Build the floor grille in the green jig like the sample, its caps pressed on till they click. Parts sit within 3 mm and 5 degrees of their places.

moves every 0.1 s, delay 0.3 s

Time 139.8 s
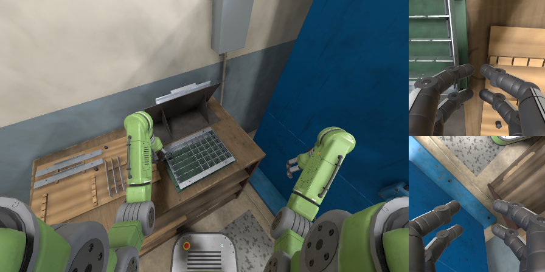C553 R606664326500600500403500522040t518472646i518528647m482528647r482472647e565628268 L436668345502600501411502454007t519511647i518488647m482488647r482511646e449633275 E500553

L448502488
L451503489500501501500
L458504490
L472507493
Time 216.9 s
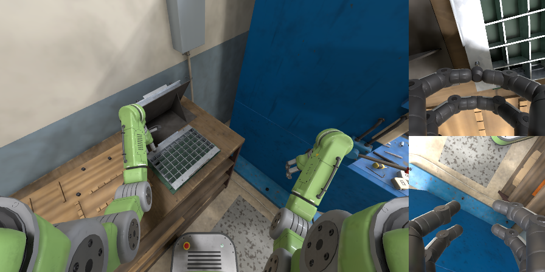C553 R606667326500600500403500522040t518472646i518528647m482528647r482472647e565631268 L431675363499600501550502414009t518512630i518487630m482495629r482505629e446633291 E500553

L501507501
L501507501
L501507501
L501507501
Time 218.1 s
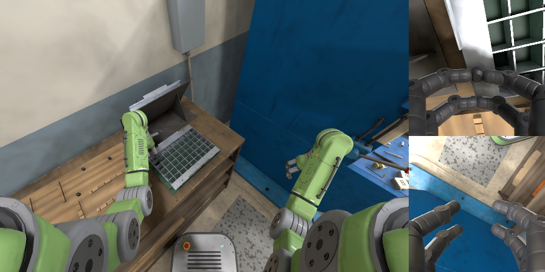C553 R606667326500600500403500522040t518472646i518528647m482528647r482472647e565631268 L431682363499600502550502414009t518512630i518487630m482495629r482505629e447636289 E500553

L500505501500500501500
L500506501
L501507501
L501508501
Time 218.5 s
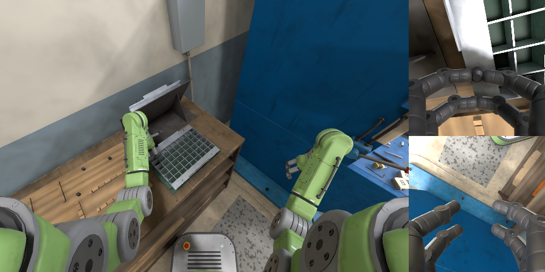C553 R606667326500600500403500522040t518472646i518528647m482528647r482472647e565631268 L431682364499600503550503414009t518512630i518487630m482495629r482505629e446636289 E500553

L501508501
L501509501
L501510501
L501502502500500500500
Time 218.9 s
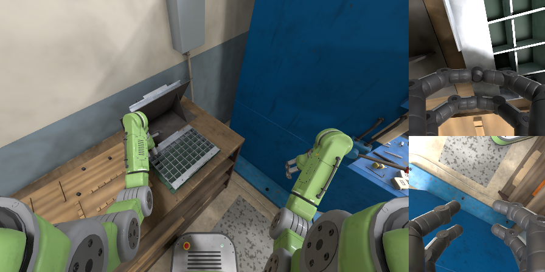C553 R605667326500600500403500522040t518472646i518528647m482528647r482472647e565631269 L431682364499600503550503414009t518512630i518487630m482495629r482505629e446636290 E500553

L501502501499500500500t500482489i500527480
hold
L501502501
hold
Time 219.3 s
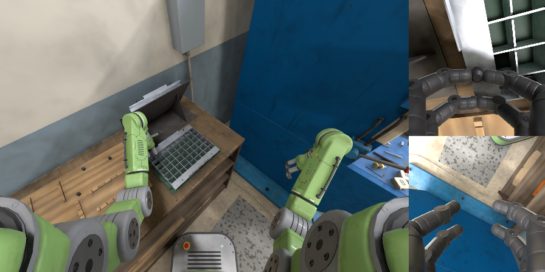C553 R605667326500600500403500522040t518472646i518528647m482528647r482472647e565631268 L431682364500600503550503413009t518513630i518487630m482495629r482505629e446636289 E500553

hold
L501501501499500501500
L501499501
L501499501i500528478
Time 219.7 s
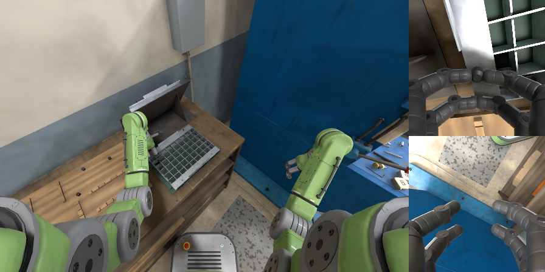C553 R606667326500600500403500522040t518472646i518528647m482528647r482472647e565631268 L431682363499600503550503413009t518512630i518487630m482495629r482505629e446636289 E500553

L501498501
hold
hold
L501501500
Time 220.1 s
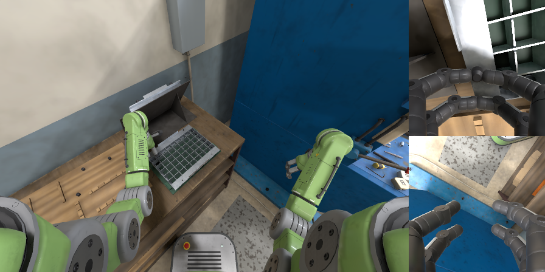C553 R606667325500600499403500522040t518472646i518528647m482528647r482472647e566631268 L431682363498600502550502413009t518512631i518487631m482495629r482505629e447636289 E500553

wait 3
L501501501
hold
Lm500524480
Lr500476479
Lt500483489i500527479m500522481r500478481
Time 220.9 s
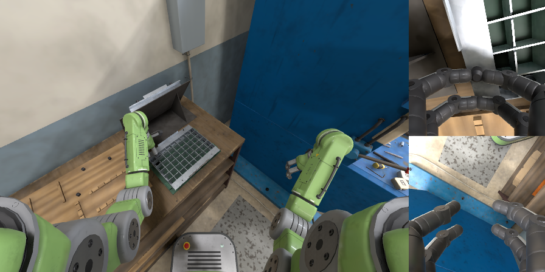C553 R606667326500600500403500522040t518472646i518528647m482528647r482472647e565631268 L431682363499600502550503413009t518512631i518487631m482495629r482505629e447636289 E500553

L501500501t500492495i500515491m500511492r500489492
L501499501t500501500i500501500m500497500r500503500
L501498501i500499500m500496500r500504500
Lt500502500i500498500m500495500r500505500
Lt500502499i500498499m500496500r500504500
Lt500503499i500497499m500496500r500504500
Lt500507500i500492500m500488501r500511501
Lt500504500i500494500
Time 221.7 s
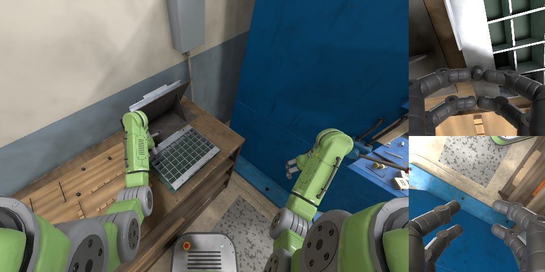C553 R606667326500600500403500522040t518472646i518528647m482528647r482472647e566631268 L431681363498600502550503413014t518515631i518485631m482490629r482510629e447636289 E500553

Li500498500m500492501
hold
Li500502500r500501500
hold
